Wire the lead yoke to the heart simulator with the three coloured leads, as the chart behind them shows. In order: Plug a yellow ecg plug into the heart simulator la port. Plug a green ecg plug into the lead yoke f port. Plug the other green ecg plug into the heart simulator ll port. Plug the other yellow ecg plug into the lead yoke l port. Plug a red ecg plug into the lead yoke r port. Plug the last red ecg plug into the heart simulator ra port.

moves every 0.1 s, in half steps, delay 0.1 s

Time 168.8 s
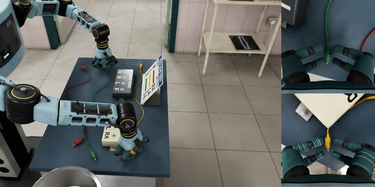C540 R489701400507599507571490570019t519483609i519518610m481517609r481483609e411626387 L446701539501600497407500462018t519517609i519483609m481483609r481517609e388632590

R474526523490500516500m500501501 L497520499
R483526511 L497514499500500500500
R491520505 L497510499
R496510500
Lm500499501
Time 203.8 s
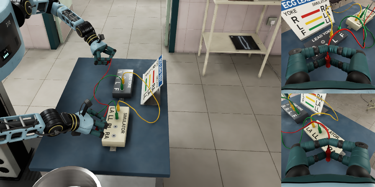C540 R462677417563554556566500425000t519495608i519507608m481511607r481489607e368616349 L459677518563554444434500425000t519505608i519494608m481489607r481511607e366633597

R513496502515510481500 L528498485484492479500e492564475
R513496504513510482500e486554503 L527498486485494481500e489568470
R515498503513512482500e463600511 L528498488485492481500e491566471
R516502501514516479500e449628520 L530500484483492480500
R520504492516522474500e442638531 L534504482481490476500
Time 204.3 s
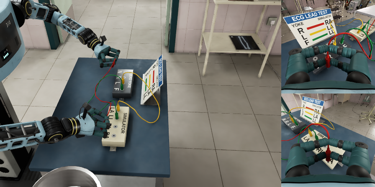C540 R466676419572538558562500422000t519495608i519507608m481511607r481489607e367624349 L466676515573537442438500422000t519505608i519494608m481489607r481511607e365645593

R523508479518526470500e439638543 L534508482483490475500
R523510475518526470500 L535508481482488473500
R522514482518524470500 L535510481482488473500
R522518491516524471500 L535516481482488473500
R518520495514520475500 L527516486487490480500
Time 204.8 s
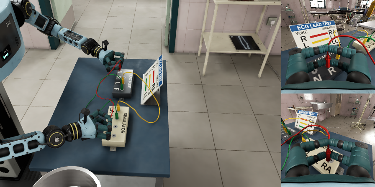C540 R471676417585517550551500414000t519495608i519507608m481511607r481489607e357650357 L474677511582515444444500417000t519505608i519494608m481489607r481511607e364660582

R511516499510514484500e486558550 L516514492493494486500
Re495528525 L507506496
L501502497
R498500501501502497500
hold
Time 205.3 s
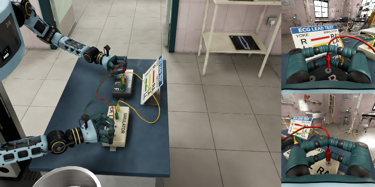C540 R473679416590504543543500410000t519495608i519507608m481511607r481489607e353662367 L478679509585504447447500415000t519505608i519494608m481489607r481511607e364667574

hold
hold
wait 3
L501498502
hold
hold
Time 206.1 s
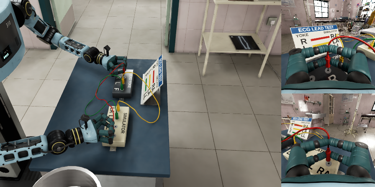C540 R473679416591503542542500409000t519495608i519507608m481511607r481489607e353663367 L478679509585504447447500415000t519505608i519494608m481489607r481511607e364667574

hold
hold
R500500500501498497500 L496502500500500496500
R500504500501498493500 L496504500500500491500
R500508500 L495508498500500491500
R500508500499500494500 L497510499500500491500
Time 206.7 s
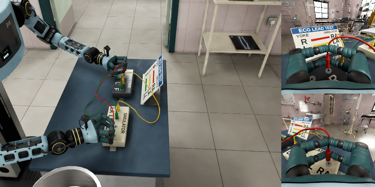C540 R473680416590502543543500410000t519495608i519507608m481511607r481489607e353662367 L478680509585502447447501415000t519505608i519494608m481489607r481511607e364667574

R498510501 L497514499
R498510501 L497512499
R498510501 L498510501
L498508501
R497504499
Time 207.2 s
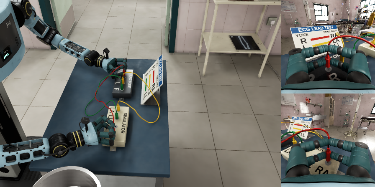C540 R474682417590500543543498410000t519495608i519507608m481511607r481489607e354663368 L478682509585499447447503415000t519505608i519494608m481489607r481511607e364668573

hold
hold
hold
R500506500 L498506501
R500512500 L498512501
R498520501 L498520501
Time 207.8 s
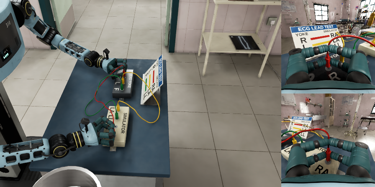C540 R473682416590500543543498410000t519495608i519507608m481511607r481489607e354663368 L477683509585499447447503415000t519505608i519494608m481489607r481511607e364668573

R498524501 L498524501
R498526501 L498528501
R500528500 L500530500
R500522500 L501522502
R500516500501500502500 L501516502
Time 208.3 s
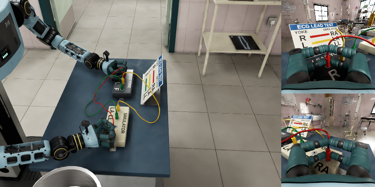C540 R473685417590499543543498410000t519495608i519507608m481511607r481489607e355664369 L477685509585498447447503415000t519505608i519494608m481489607r481511607e365668572

R500508500 L501508502
R500502500 L501500502
R500500500
L501500502
hold
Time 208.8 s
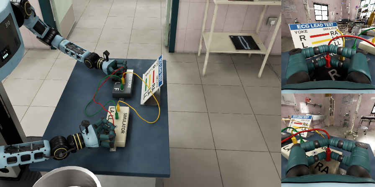C540 R473685417590500543543498410000t519495608i519507608m481511607r481489607e354664369 L477685509585499447447503415000t519505608i519494608m481489607r481510607e365668573

hold
R497500499t500510492i500485487m500486489 L498500501t500490492i500515487m500514489
Rt500503497i500492494m500492495r500508495 Lt500497497i500508494m500508495r500493495
R497498499t500488504i500509503m500506503r500493503 L496500502t500512504i500491503m500494504r500507504
R496498497t500479506i500521506m500517507r500482507 L495498503t500521506i500479506m500482507r500518507
R495496498t500479506i500523506m500520506r500480506 L493498504t500521506i500474506m500480507r500520507
R489494497t500482503i500519504m500517505r500483505 L490496507t500517503i500480504m500483505r500517505
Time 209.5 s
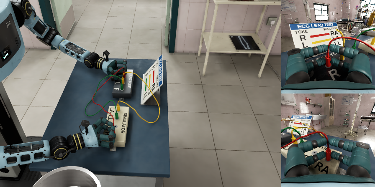C540 R473685416590500543543499410010t519486611i519512610m481516610r481484610e354664369 L477685509585499447447503415010t519514611i519488610m481485610r481516610e364668573

R475488491t500491501i500510502m500508502r500492502 L478488514i500490502m500492502r500508502
R459478483t500496500 L462478522t500504500m500498500
R441458474i500501500 L445460533
R429442467 L432442542
R423432466 L428430544
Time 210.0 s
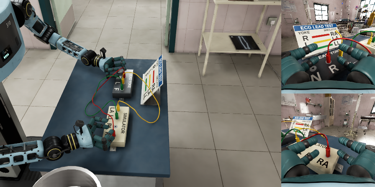C540 R468682413590500543543499410045t519470614i519530615m481531614r481469615e348661366 L472682513585499447447503415045t519530614i519469615m481470614r481531615e359666576

R430430469 L433428540
R445440477 L448440530
R462456484 L463456519
R477474491 L481476510
hold
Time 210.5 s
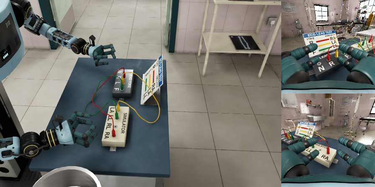C540 R454669407590500543543499410044t519470614i519530614m481531614r481469615e335651359 L459669520585499447447503415045t519530614i519469615m481470614r481531615e346657584

L496496502
hold
hold
hold
hold
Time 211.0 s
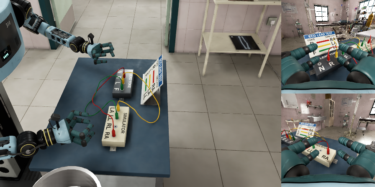C540 R453668407590499543543499410044t519470614i519530614m481531614r481469615e333649359 L458668521585499447447503415045t519530614i519469615m481470614r481531615e345656585

hold
hold
hold
hold
hold
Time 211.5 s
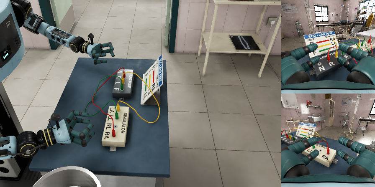C540 R453668407590499543543499410044t519470614i519530614m481531614r481469615e333650359 L458668521585499447447503415045t519530614i519469615m481470614r481531615e345656585

done
